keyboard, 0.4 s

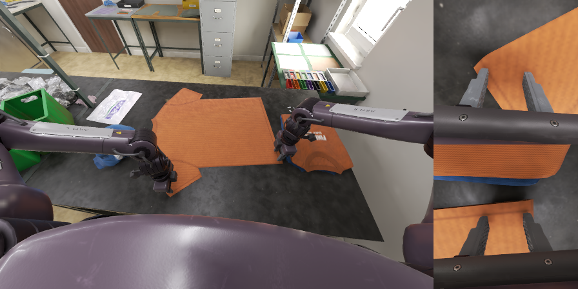R 300 615 351, 0 100 0, 3 0 -100, 44. L -198 615 200, 0 100 0, -4 0 100, 44. Base. Head 6 56. Camera 643, 0 83 55, 100 0 0

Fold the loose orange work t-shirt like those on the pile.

R> f1 L> f2 s1
